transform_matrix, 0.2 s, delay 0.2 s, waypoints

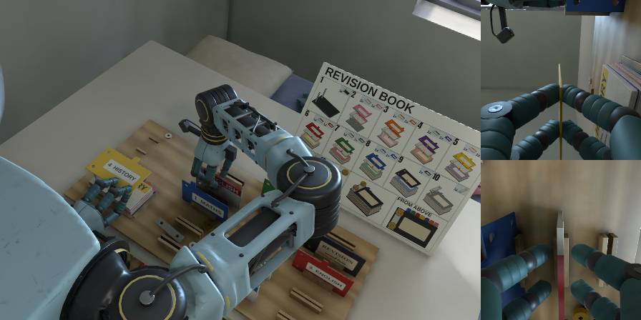R 497 -85 78, 0 0 -100, 100 -9 0, 16, tips 19 -16 131, 19 17 130, -19 17 131, -19 -17 131. L 350 62 91, 100 -7 -1, -1 0 -100, 0, tips 18 6 130, 19 -6 130, -19 -6 131, -19 6 130. Base. Camera -67 -373 897, 60 24 -77, 47 -88 9
right matrix: 0.085 0.996 -0.003 0.497 0.996 -0.085 -0.003 -0.085 -0.003 -0.003 -1.000 0.078; gripper: 0.016; thumb: 0.019 -0.016 0.131; index: 0.019 0.017 0.130; middle: -0.019 0.017 0.131; ring: -0.019 -0.017 0.131
left matrix: -0.068 -0.006 0.998 0.350 -0.998 -0.002 -0.068 0.062 0.003 -1.000 -0.006 0.091; gripper: 0.000; thumb: 0.018 0.006 0.130; index: 0.019 -0.006 0.130; middle: -0.019 -0.006 0.131; ring: -0.019 0.006 0.130
base: 0.000 0.000 0.000

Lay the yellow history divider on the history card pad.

right matrix: 0.086 0.996 -0.006 0.497 0.996 -0.086 0.009 -0.085 0.009 -0.006 -1.000 0.078; gripper: 0.017; thumb: 0.019 -0.017 0.130; index: 0.019 0.017 0.131
left matrix: -0.067 -0.010 0.998 0.350 -0.998 -0.002 -0.067 0.062 0.002 -1.000 -0.010 0.081; thumb: 0.018 -0.016 0.118; index: 0.019 0.027 0.106; middle: -0.019 0.029 0.105; ring: -0.019 -0.026 0.107
base: 0.000 0.000 -0.001
